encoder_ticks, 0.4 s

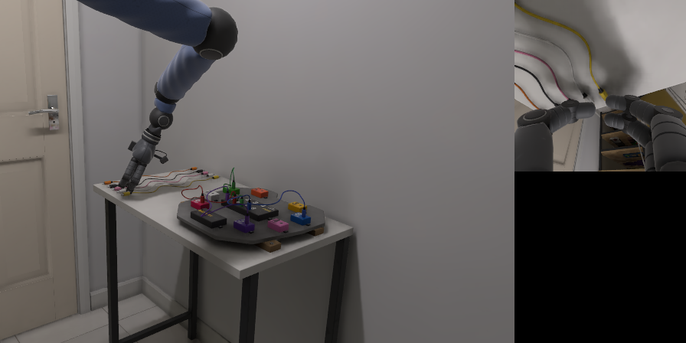R joints 72 33 -103 85 -60 13 -77, 700 -102 850, -27 36 -89, -80 -60 0, 13, tips 0 -19 159, 15 17 160, -15 18 160. Torso joints 914. Base. Camera -452 -1096 1335, 88 39 -27, 42 -91 6
2868,2429,875,3015,1368,2194,1177,13,0,-19,159,15,17,160,-15,18,160,914,0,0,2048

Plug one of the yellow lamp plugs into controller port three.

2859,2428,874,3007,1376,2191,1174,13,0,-19,159,15,17,160,-15,18,160,914,0,0,2048
